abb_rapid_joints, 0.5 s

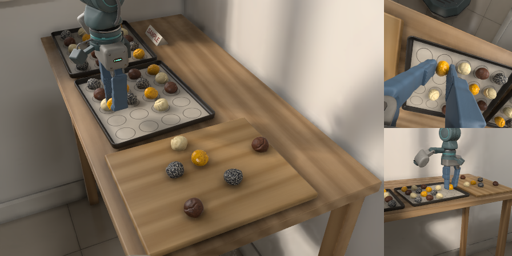R joints -22 54 104 1 22 18, 522 204 56, -1 0 -100, -7 100 0, 26. Torso joints 267. Camera 353 -584 555, 34 73 -59, 91 -42 0
MoveAbsJ [-22.5,54.2,103.6,0.6,22.4,18.0], vmax, fine, tool0;
g_MoveTo 26.1;
Set_torso [266.6];

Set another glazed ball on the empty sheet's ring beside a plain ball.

MoveAbsJ [-22.7,57.8,101.8,0.6,20.7,17.7], vmax, fine, tool0;
g_MoveTo 23.5;
